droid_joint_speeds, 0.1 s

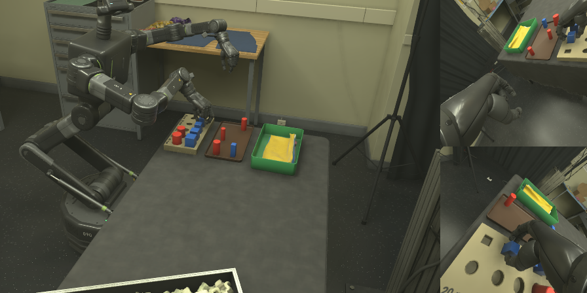R joints 85 18 -83 106 40 -94 86, 512 3 57, 0 0 -100, 100 -5 0, 33, tips 15 23 125, 24 71 126, 7 71 125, -10 41 66, -21 39 59. L joints 90 69 -64 95 95 -71 -12, 544 346 183, 0 0 -100, -81 59 0, 16, tips 15 -25 124, 16 -68 126, 6 -44 74, -10 -40 66, -21 -39 60. Torso joints 176. Base. Camera 964 -1642 932, -19 84 -51, 97 24 4

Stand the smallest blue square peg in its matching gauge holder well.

[0.06, 0.00, 0.06, 0.02, 0.07, -0.06, -0.03, 0.66, 0.000, 0.000, 0.000, 0.000, 0.000, 0.000, 0.000, 0.000, 0.000, 0.000, 0.000, 0.000, 0.000, 0.000, 0.000, 0.00, 0.00, 0.00, 0.00, 0.00, 0.00, 0.00, 0.83, 0.000, 0.000, 0.000, 0.000, 0.000, 0.000, 0.000, 0.000, 0.000, 0.000, 0.000, 0.000, 0.000, 0.000, 0.000, 0.000, 0.000, 0.000, 0.00]
